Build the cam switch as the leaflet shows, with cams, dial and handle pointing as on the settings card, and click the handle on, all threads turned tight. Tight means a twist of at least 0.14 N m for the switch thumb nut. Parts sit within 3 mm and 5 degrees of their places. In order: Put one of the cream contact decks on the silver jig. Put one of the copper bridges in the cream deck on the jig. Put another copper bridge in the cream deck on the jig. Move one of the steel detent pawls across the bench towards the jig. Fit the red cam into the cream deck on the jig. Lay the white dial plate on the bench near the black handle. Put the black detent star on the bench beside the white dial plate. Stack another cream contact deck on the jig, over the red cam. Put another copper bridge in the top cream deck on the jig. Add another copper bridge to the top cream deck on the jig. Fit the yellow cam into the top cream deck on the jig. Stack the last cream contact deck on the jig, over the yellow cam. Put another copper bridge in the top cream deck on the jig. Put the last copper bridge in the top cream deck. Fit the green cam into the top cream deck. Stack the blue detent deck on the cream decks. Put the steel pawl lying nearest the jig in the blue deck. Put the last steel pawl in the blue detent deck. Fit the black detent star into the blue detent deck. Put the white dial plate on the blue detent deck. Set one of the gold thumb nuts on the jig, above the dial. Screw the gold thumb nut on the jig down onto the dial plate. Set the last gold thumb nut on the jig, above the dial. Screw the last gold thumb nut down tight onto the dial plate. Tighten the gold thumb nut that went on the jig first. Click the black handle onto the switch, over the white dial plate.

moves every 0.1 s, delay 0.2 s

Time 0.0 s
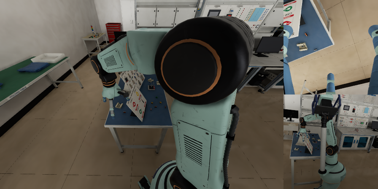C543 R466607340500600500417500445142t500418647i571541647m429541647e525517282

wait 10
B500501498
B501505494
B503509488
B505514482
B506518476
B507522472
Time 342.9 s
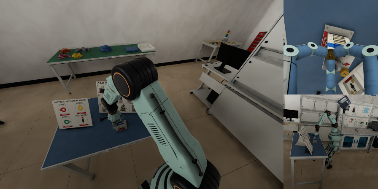C543 R456668346500600500500500600013t500485632i512507632m487507632e499540306

R500499500500515500500
R500500500500517500500
R500500500500517500500
R500500500500517500500t500509494i484494489m513491489
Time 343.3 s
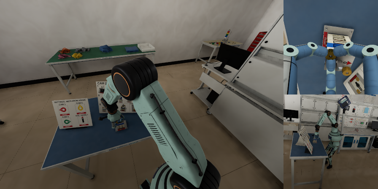C543 R456668346500600500516500599013t500485632i513506632m488508632e499540306

R500500500500517500500t500511493i482494487m514489488
R500500499500516500500t500512492i480494485m515488486
R500500499500516500500m515487485
R500500500500517500500i479495485m515486485
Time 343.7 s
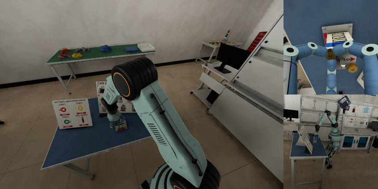C543 R456668346500600500543499590013t500486632i514504632m489509632e499540306

R500500500500515500500
R500500500500510500500
R500500500500507501500
R500500500500506501500i478496485m515485485
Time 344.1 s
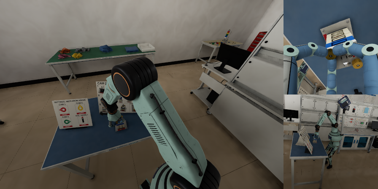C543 R456668346501600500561499580013t500486632i514504632m489509632e499540306

R500500500500506500500
R500500500500506500500
R500500500499506500500i477497484m514484485
R500500500499506500500
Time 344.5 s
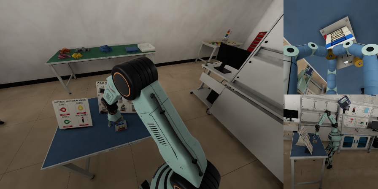C543 R456668346500600501567499574013t500486632i514504632m489509632e499540306

R500500500500506500500
R500500500500506500500
R500500500500506500500i477498484
R500500500500506500500
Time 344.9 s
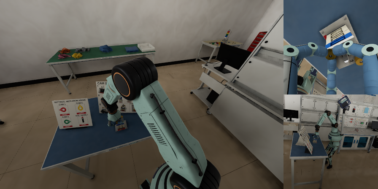C543 R456668346500600500572500569013t500486632i514504632m489509632e499540306

R500500500500506500500
R500500500500506500500i477498484m514483485
R500500500500506500500
R500500500500506501500
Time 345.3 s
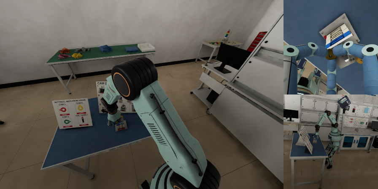C543 R456668346501600500578500563013t500486632i513505632m489509632e499540306

R500500500500506501500
R500500500500507500500m513482484
R500500500500505500500
hold
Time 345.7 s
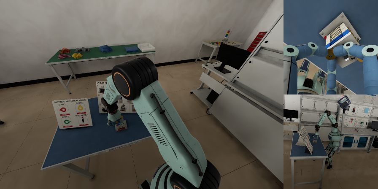C543 R456668346500600500583500556013t500486632i512508632m489509632e499540306

hold
R500500500500500500500
hold
hold
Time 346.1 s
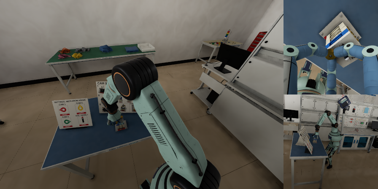C543 R456668346500600500584500554013t500486632i512508632m488509632e499540306

hold
Rm512481484
Rt500506496i489497493m508492493
Rt500501500i499500500m501500500
R499497499t500498500i502501500m498501500
R499494499t500496500i504502500m496502500
R500493500t500496499
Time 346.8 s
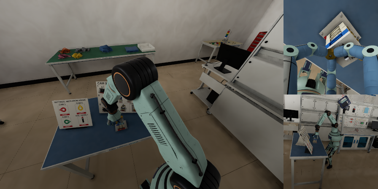C543 R456667346500600500584500554015t500485632i513509633m488510633e499540306

Rt500497500
R500499500i502501500m498500500
hold
Rm498499500
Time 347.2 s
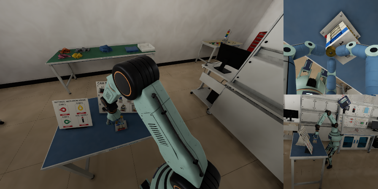C543 R456666346500600500584500554023t500481632i517510632m484511632e500539305

R500492500i501500500
R500478500
R500474500
R500479500
R500488500
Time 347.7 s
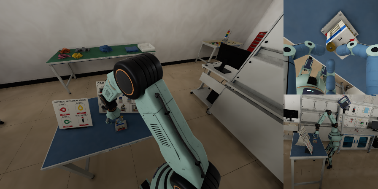C543 R456658346500600500584500554024t500481632i517510633m483510632e502535303

R500495500
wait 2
Rt500497503i502501503m498501503
Rt500484511i513508511m487508511
Rt500462517i533519517m467519517
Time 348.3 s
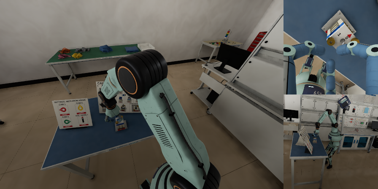C543 R456655346500600500584500554024t500480633i517510633m482510633e503534302

Rt500447512i547527512m454527512
Rt500458504i542524503m458524503
Rt500472497m474515497
hold
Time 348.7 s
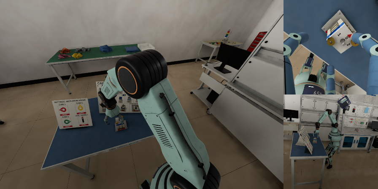C543 R456655346500600500584500554132t500427648i565538649m436537648e503534302

Rt500494499m496502499
hold
hold
R513500505t500513500i490494500m511494500
R528500510
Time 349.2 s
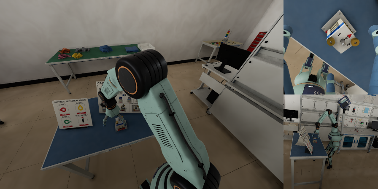C543 R456655346500600500584500554142t500418647i571541647m429541646e503534302

R543500515i490494500m510494500
R551500519t500507499i491495499m509495499
R555500520t500506500i490494500m510494500
R555499520t500505500i490494500m510494500
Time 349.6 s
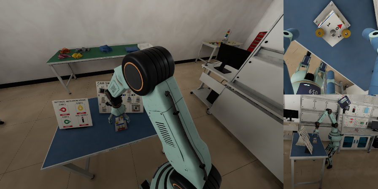C543 R470655351500600500584500554122t500431647i560535647m440534647e512531303

R555500519t500506500i489494500m511494500
R555500519t500507500i490494500m510494500
R555500520t500508500i490494500m510494500
R556500520t500508500i490494500m510494500
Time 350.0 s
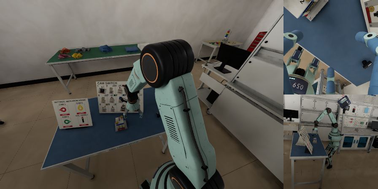C543 R497655360499600500584501554095t500440647i546527647m454527647e522528306

R555502520t500508500i490494500m510494500
R555504520t500509500i490494500m510494500
R555509520t500509500i490494500m510494500
R551515519t500512500i489494500m511494500
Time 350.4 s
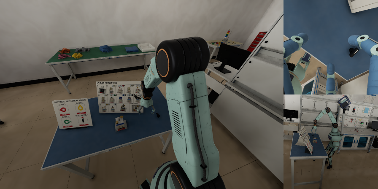C543 R519656368499600500584501554074t500448647i536521647m464521647e531529311

R544526516t500512500i489494500m511494500
R535535513t500512500i491495500m509495500
R521534508t500512500i495497500m505497500
R508527503t500512500i497498500m503498500
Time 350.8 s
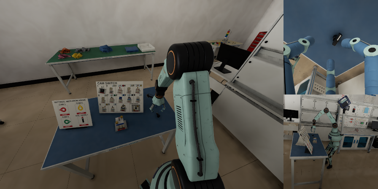C543 R540664375499600500584501554047t500462647i524514647m476514647e539536321

R501515500t500501499i497498499m503498499
Rt500504498i492495497m508495497
Rt500502499i498499499m502499499
Rt500508498i494496497m506497497
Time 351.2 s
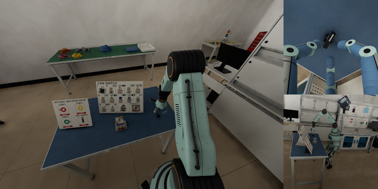C543 R544674377500600500584500554033t500472646i520511646m480511646e540540326

Rt500511497i490494495m510495495
R500501499t500512496i487493493m513493493
R500507498t500496502i505503502m495503502
R500513497t500494504i511507506m489506506
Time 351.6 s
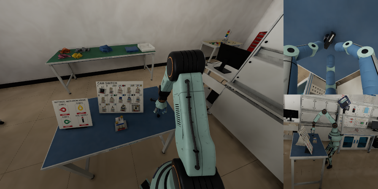C543 R543674376500600500584500554009t500483643i509505641m491505641e540540326

R500516497i512507506m488507506
R500515499
R500510500
R500506500
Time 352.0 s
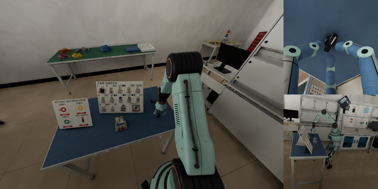C543 R543679375500600500584500554028t500477647i518511646m482511646e540544329

hold
hold
R500500500t500506500i496497500m504497500
hold
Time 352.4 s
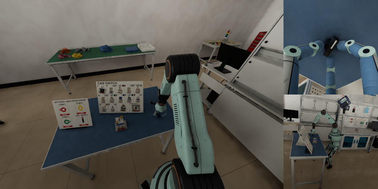C543 R543682375500600500584500554030t500477647i519511647m481511647e540545330

Rt500506500i496497500m504497500
Rt500506500i495498500m505498500
Rt500506500i495498500m505498500
Rt500502499i498499499m502499499
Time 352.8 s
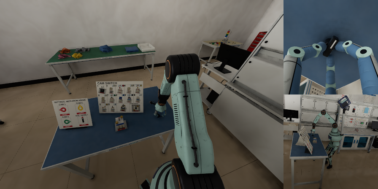C543 R543682375500600500584500554019t500483647i515509647m485509647e540545330

Rt500506497i493495496m507495496
Rt500510494i488491492m512491492
Rt500514492i485490490m515490490
Ri488490492m511491493
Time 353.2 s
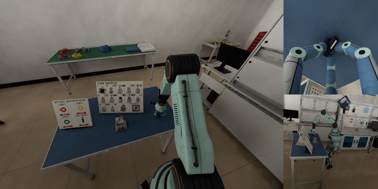C543 R543682375500600500584500554013t500484647i512508646m489508645e540545330

Rt500514493i489491493m509492494
Rm509491494
Ri489490493
R500498500
R499485500
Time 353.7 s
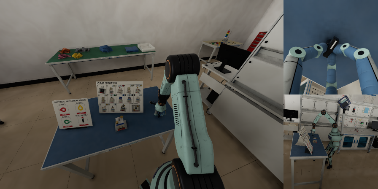C543 R543682375500600500584500554010t500485646i509508645m492508644e540545330

R496469499500502499500
R488456496500503499500
R479450494500504500500
R467454490499504500500
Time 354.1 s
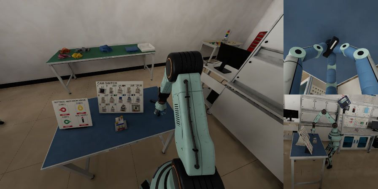C543 R541670375501600501585499552010t500485646i509508645m492507644e538537322

R457462488499505500500i490489492m508490494
R449472486500505500500
R446482485500505501500
R443490484499506501500
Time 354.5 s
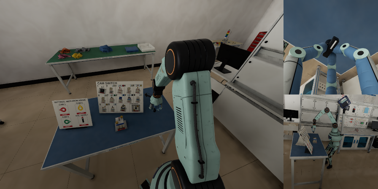C543 R526654371501600501588499547010t500485646i509507645m492507644e532528309

R441495484499506501500
R440498484499506501500
R441500484500505501500
R441501483500505500500
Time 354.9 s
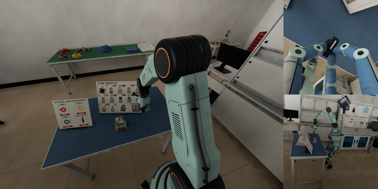C543 R498649363501600500593499538010t500484646i509507645m492507644e523527304

R441501483500505501500i490488492m507490494
R442501484500504501500
R446503485499504501500
R459508489499503501500
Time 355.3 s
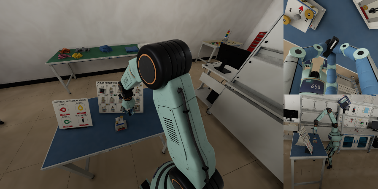C543 R476650357501600501595499532010t500484646i509507645m492507644e512530303

R475512494
R489509497500501501500i491488492m506490495
hold
hold
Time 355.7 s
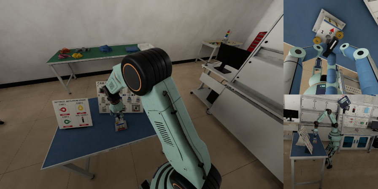C543 R460653352501600500596499528010t500484646i509507645m492507644e505534304

hold
R500501500500500501500
R502502500500500505500
R504503500501500508500
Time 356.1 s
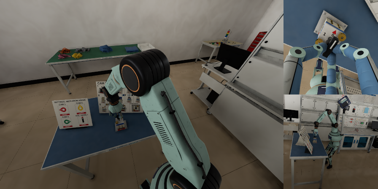C543 R460653352500600500596500528010t500484646i509507645m492507644e505534304

R504504500501500506500
R502505500
R500506500t500515493m505490496
R499505500
